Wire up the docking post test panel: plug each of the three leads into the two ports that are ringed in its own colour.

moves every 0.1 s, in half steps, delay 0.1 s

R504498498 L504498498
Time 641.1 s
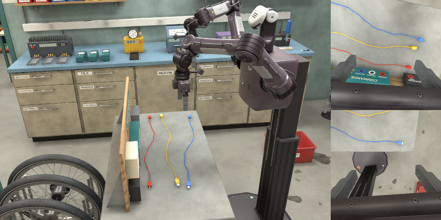C527 R533643668500600500483500599110e595574714 L516662575500600500517500401110e578583531

R504494498 L504494498
R502484498e496484496 L502484498e496486502
R502468500e494466498 L502470498e496470502
R504456500e494456498 L504456500e496460504
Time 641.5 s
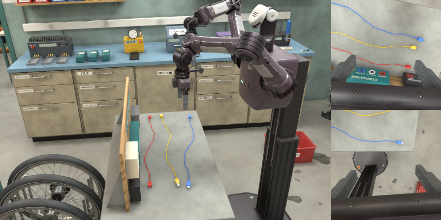C527 R533641668500600500483500599110e595573713 L516659575500600500517500401110e578582531

R504448498e498454494 L504448500e498456506
R504448498e498454492 L502450498e500456506
R504456498e496458494 L502458498e498460504
R502462498e494460496 L504462498e496464502
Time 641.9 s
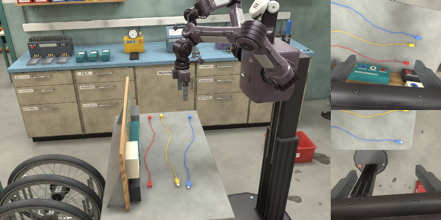C527 R533629668500600500483500599110e596561713 L516647575500600500517500401110e578570532

R502460498e494460496 L504460498e496464502
R502462500e494460498 L502462498e496464502
R504460500e494460498 L502460500e496462502
R504460498e494458498 L504460500e496462502
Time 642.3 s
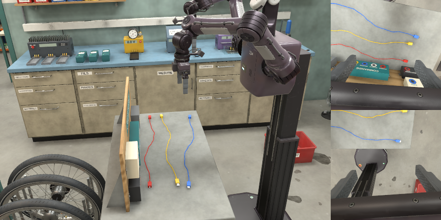C527 R533622668500600500483500599110e596555713 L516640575500600500517500401110e578563532

R504464498e494460500 L504464498e496462502
R504476498e490466504 L504474498e494468500
R502488498
R502496498
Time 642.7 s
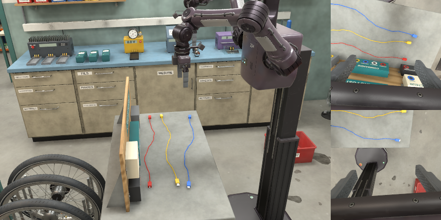C527 R533615668500600500483500599110e595546713 L516633576500600500517500401110e578555531

hold
hold
hold
hold
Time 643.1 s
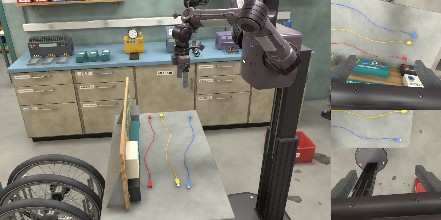C527 R533615668500600500483500599110e595546714 L516633576500600500517500401110e578555531

B506501500
B517504499
B528506499
B535508499
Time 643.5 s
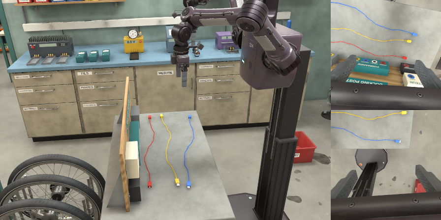C527 R530615667500600500483500599110e592546712 L513632575500600500516500401110e575555530

B537509499
B535508499
B529506499
B520504499
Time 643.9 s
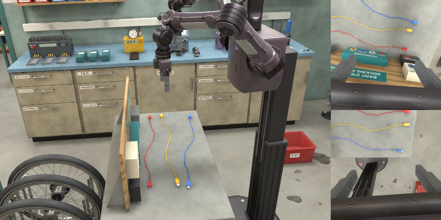C527 R511616659501600500484500599110e577546706 L494634567501600500516500401110e559555525

B508502499
hold
hold
hold
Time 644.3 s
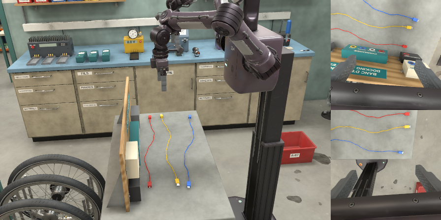C527 R511615659500600500484500599110e574546705 L494633567500600500516500401110e555554522

hold
hold
hold
hold
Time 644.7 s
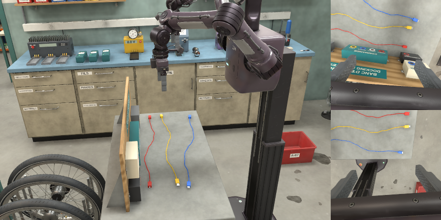C527 R510615659500600500484500599110e573546704 L493634567500600500516500401110e554555523

hold
hold
R494518508502502510460 L502512498508506512470
R474542518504504522460 L490528494516510524500
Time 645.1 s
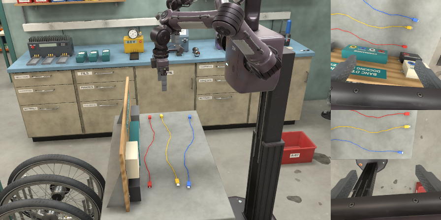C527 R510615660499600500484500599110e573546705 L493633567499600501515501401110e555554522

R458556527504506528460 L486540496520512534500
R447562537504506532500 L486546500523516538500
R443566547504508532460 L488548504527516540500
R443566553504508532463 L488550508527512540500e537564420
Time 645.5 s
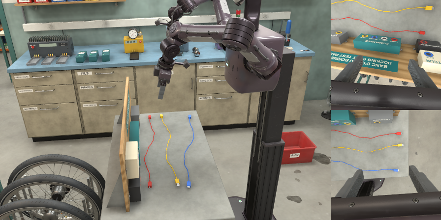C527 R500629667478597503489494599079e572554714 L490643567474595518502519402080e560563505

R445568555502508530500 L490554510525508540500e533566434
R445570557502510528500 L490558510525506538500e527584440
R449572557502512528500 L490562506522500534500e523594446
R453574553500512528500 L490566500518492532500
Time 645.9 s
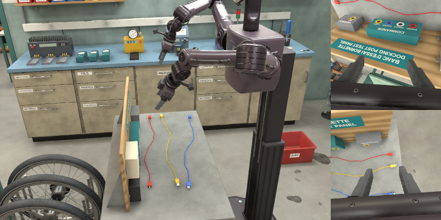C527 R487644679458591506498492600049e570566723 L487656569450578537488536408080e568579489

R461580547500516528500 L494566492514484530500e514582472
R471586546500518528500 L496562486510476526500e510574480
R483590538500522526500e490552518 L498558478506470520500
R492590532500524526500 L500554476502466514500e490552500
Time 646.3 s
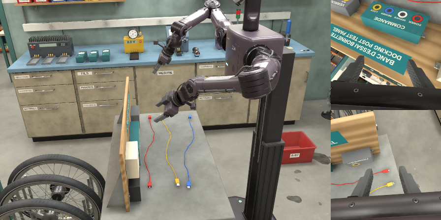C527 R478663689442580512512494599049e569581731 L485670567430562534493543410080e571597482

R496590526498526524500 L500550474498464510500e478550506
R498584520496530522500 L500546472496460508500e466540514
R496578520496532520500 L502544474496458508500e458536521
R494572520496532516500 L502542474496458506500e452532529
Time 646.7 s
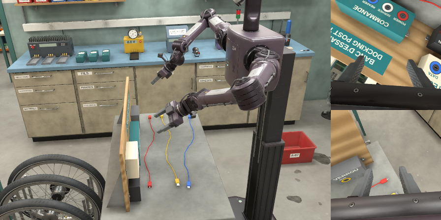C527 R476685695432569525537502593049e566600734 L485682561418556508520541411080e565609484

R498566514494532512500 L502540472494458504500
R502558502494532512500 L504536472494458502500
R512550488492534510500 L506532470496460502500
R522542476490534506500 L506528468496464500500
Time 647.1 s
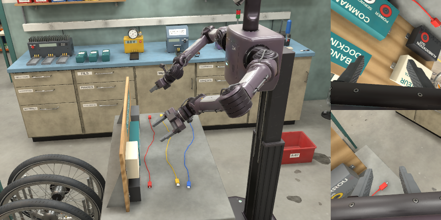C527 R476697696434565538556509582049e568620734 L485690556418555483543539419080e559617489

R526538466490534502500 L506528466496464498500
R529536462490534500500 L509530462498462498500
R522532466488532498500 L509534458500458498500
R514530470486532496500 L509540452500454494500
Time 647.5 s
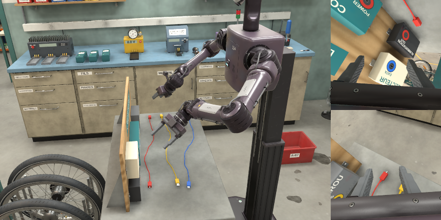C527 R481707688447569549577516561049e571645725 L486698547430556456569536437080e562638494

R506532478486532494500 L509546452502452488500
R496530486486532492500 L509550452508452486500
R486530494484530490500 L505554458514456484500
R480530500484528488500 L500554468518462480500
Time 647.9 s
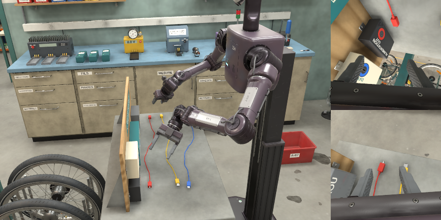C527 R481714685462577552590517541049e572659714 L487708538453564439588531464080e567652501

R476534506484528486500 L498554476520468476500
R474538510484528484500 L494554482524472474500
R476542512486526484500 L490556486528474472500
R480542512486526484500 L490556490530478472500
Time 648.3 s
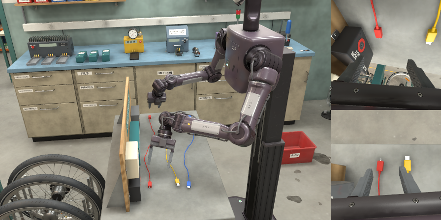C527 R475722687483586548598509519049e569671697 L486720533482581444598516492080e573667515

R488536508488520486500 L494546494524484476500
R496528502492514490500 L498530496518490484500
R502514500 L500512498510494492500
R504500500500502500500
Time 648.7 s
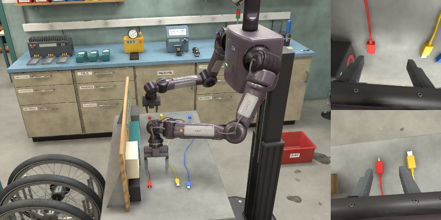C527 R472730688498591542600500505049e562674687 L484730532502591458600500504080e571672529

R504496500
R502496500500500500500
hold
hold
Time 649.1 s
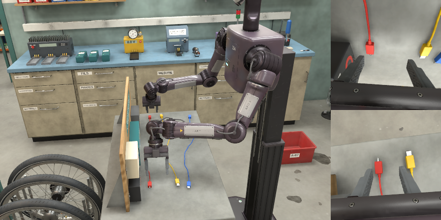C527 R473730688498591542600500505049e561674687 L484730532502591458600500505080e570672530

hold
hold
R504496498 L504496498
hold
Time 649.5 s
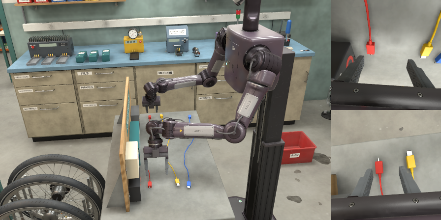C527 R473730688498591542600500505049e561674687 L484730532502591458600500505080e570672530

hold
hold
R492530506 L494530490
R486556512 L488558482
R490552510 L490554488
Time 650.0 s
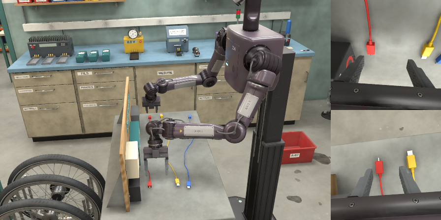C527 R472732689498591542600500504049e560674687 L484732531502591458600500505080e570672530

R496532502 L496532496500502502500
R504516500 L504516500
R506506498 L508508498
hold
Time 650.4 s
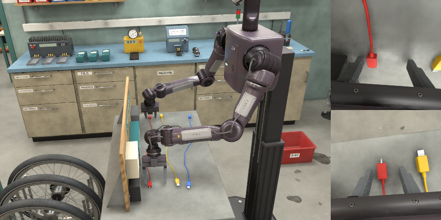C527 R470741690498591542600500504049e558673687 L482741529502590457600500504080e568671531

L502500500
R500498500500500500460 L500498500500500500460
R502498500500500500460 L500498500500500500460
R502498500500500500460 L502498500500500500460
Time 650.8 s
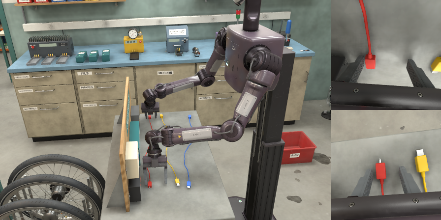C527 R470741690498591542600500504049e558673687 L482741529502590457600500504080e568671532

R504498498500500500460
R504498498500500502472
L504500498500500500460
R502498500500500500500 L502500498500500500460
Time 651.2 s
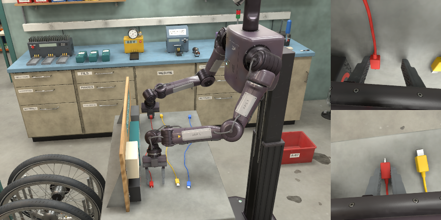C527 R470741690498591542600500504017e558673687 L482741529502590457600500504051e568671532

L502498498500500500460
hold
hold
hold
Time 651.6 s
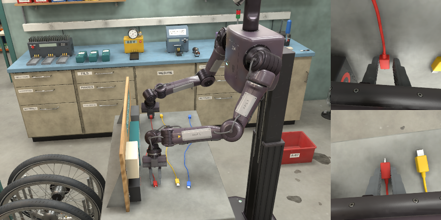C527 R470741690498591542600500504017e558673687 L482741529502590457600500504019e568671532

hold
hold
hold
R508478478500490500500 L502494500500510500500
R515460456500478500500 L502490500500522500500
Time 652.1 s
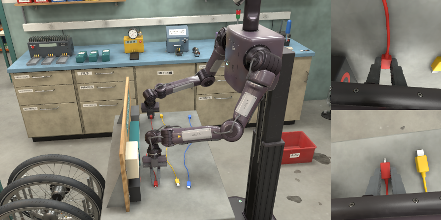C527 R471740688497591542600500508017e559673687 L482741529501590457600500501017e568672531

R521462432500468500500 L506486498500530502500
R525470414500464500500 L508484496502532502500
R523476404500464500500 L510486496502534500500
R517482402500464500500 L508488498500536500500
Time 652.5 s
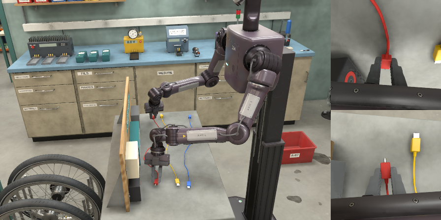C527 R475733673487591540595500530017e564674688 L483738529491591459598501480017e573673527

R513488400500464500500 L508490498498536500500
R511490400500464500500 L510490498500534500500e520496474
R511490400500464500500 L510490498500534500500
R511490398500462500500 L510490496500536500500
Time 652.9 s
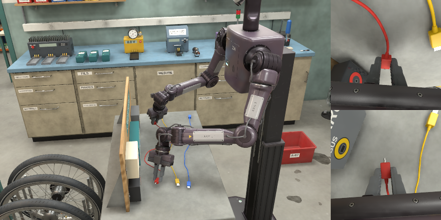C527 R477731651476590536583500555017e563675686 L485736529480590462589500454017e579673521

R509490398498462500500 L508488494500536500500
R507492398498464500500 L504488492500534500500
R505494400500464500500 L498488492500534500500
R503494400500464500500e461496457 L492492492500536500500
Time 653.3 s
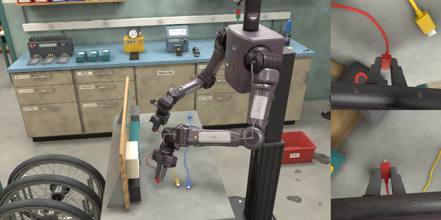C527 R479729628467590527564500577017e558674681 L486734527470590469573500432017e585672516

R501494400500464500500e459494453 L488494494502534500500
R501494398498462500500e463492451 L486492494502534500500
R501494398498462498500 L488492496500536500500
R501494400500464500500 L488494496500536500500
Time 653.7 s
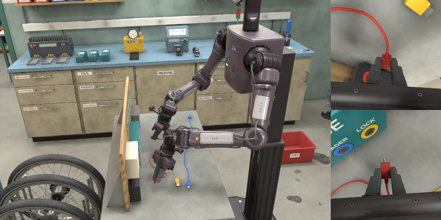C527 R479728603461591516536500593017e547673669 L482733526463591480549501413017e586670512

R501494398500464500500 L486494498500534500500
R497494398498462500500 L486494498500534500500e484482480
R493494398498462500500 L486496498500536500500
R491494406498464500500 L486496500500534500500
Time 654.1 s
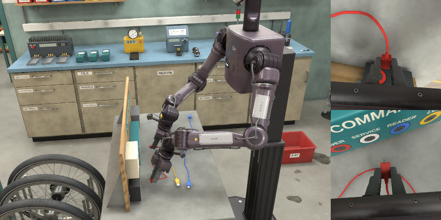C527 R478727582458590506512500599017e542670660 L479732525459590489527500404017e585667508

R487494428498472500500 L490496502500526502500
R485494454498480500500 L494496504500520502500
R488496478 L496498504
R492498496500496500500 L496496504
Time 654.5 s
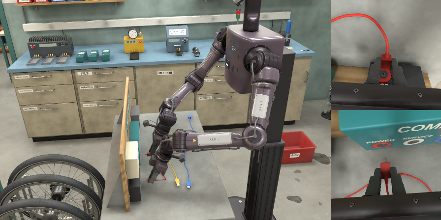C527 R475727567458591497493500600017e536664648 L477732524457590497508501400017e583664506

L498496504
L500498502
hold
R502498502
hold
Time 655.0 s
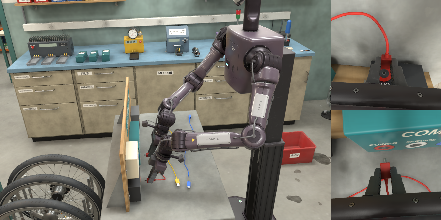C527 R474727567458591497492500600017e536664648 L476732525457590497508501400017e582664506

hold
R502498504
R502498506 L502498504498502500500
hold
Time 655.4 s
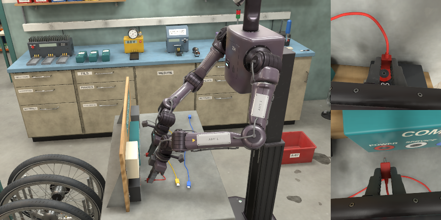C527 R474727567458591497492500600017e536664648 L476732525457590497508501400017e582664506

L502496504500500500500
hold
hold
hold
R496498502 L498498502
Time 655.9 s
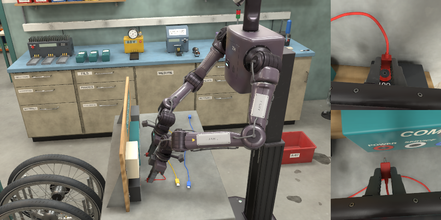C527 R474727567458591497492500600017e536664648 L476732525457590497508500400017e582664506

R488500500498502502500 L488498500
R482500498 L482498500
R482498500 L480498500
R484498502 L480498500
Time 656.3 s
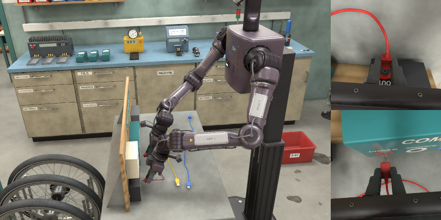C527 R471727567457590497493500600017e535663647 L473732525457590497508500400017e580664507

R488498500 L480496500
R486498502500500500500 L478496502
R480498500 L478498500
R478498500 L478498500
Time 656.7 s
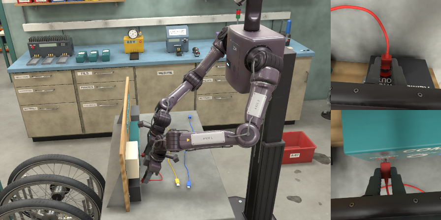C527 R469727567458591497492500600017e534661645 L471732524458591497508500400017e576664509

R478498500 L476498500
R476498500 L472498500
R474498500 L472498500
R472498500 L470498500500498504500
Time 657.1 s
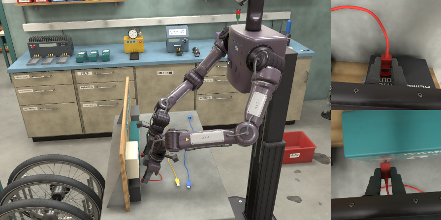C527 R468727567459591497492500600017e533660643 L470732524459591497507500400017e573664510

R470498500
L470498500
R476498500 L474498500
R476498500
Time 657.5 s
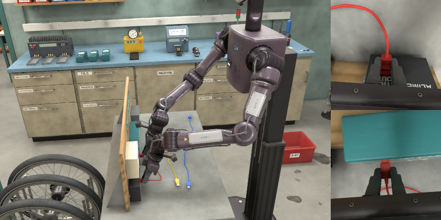C527 R467727567459591497492500600017e533659642 L469732524460592496508499400017e572664510

hold
hold
R484498500 L482498502
R494498502 L492498502
